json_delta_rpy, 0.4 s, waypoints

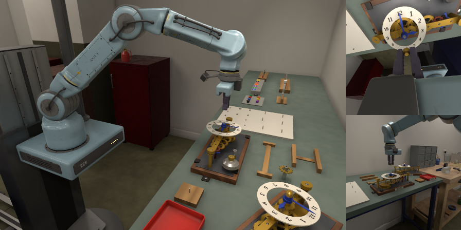R 645 200 178, 1 -1 -100, -1 -100 1, 13. Base. Camera 781 -530 461, -39 83 -41, 91 42 0

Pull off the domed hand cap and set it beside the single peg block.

{"arm": {"position": {"x": 16.4, "y": -135.1, "z": -48.9}, "rotation": {"roll": -0.1, "pitch": 0.1, "yaw": 0.0}, "grip": 0.00}}
